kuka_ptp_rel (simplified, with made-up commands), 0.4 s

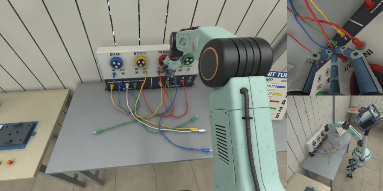R joints 1 37 70 0 52 -11, 654 -16 164, 25 -1 -97, 96 17 24, 1, tips 0 -8 147, 12 1 146, -5 0 146. Torso joints 278. Base. Head -6 49. Camera 46 202 676, 66 -7 -75, -10 -99 0

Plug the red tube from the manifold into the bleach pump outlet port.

PTP_REL {A1 0.01, A2 -3.35, A3 6.00, A4 0.00, A5 -2.80, A6 -0.01}
GRIP(26.3)
